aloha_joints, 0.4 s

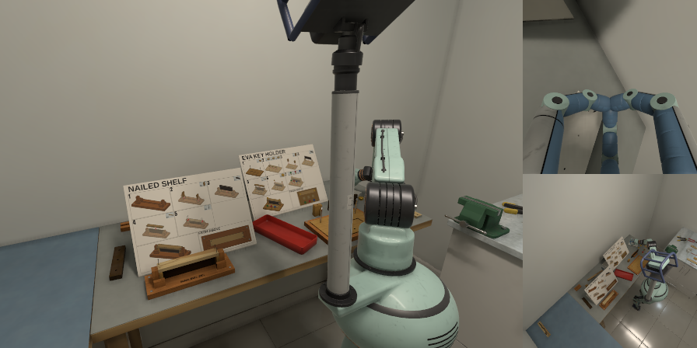R joints 46 61 75 97 55 -67, 623 -388 61, 88 22 -43, 39 -85 36, 0, tips 0 -6 132, 6 3 133, -6 4 132. Torso joints 306. Base. Camera -488 617 634, 84 -41 -35, -44 -90 0
[0.804, 1.065, 1.303, 1.697, 0.951, -1.177, 0.00, 0.000, -0.006, 0.132, 0.006, 0.003, 0.133, -0.006, 0.004, 0.132, 0.306, 0.000, 0.000, 0.000]

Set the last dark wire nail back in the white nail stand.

[0.815, 1.190, 1.182, 1.771, 1.075, -1.249, 0.00, 0.000, -0.004, 0.130, 0.002, 0.001, 0.129, -0.002, 0.002, 0.129, 0.306, 0.000, 0.000, 0.000]
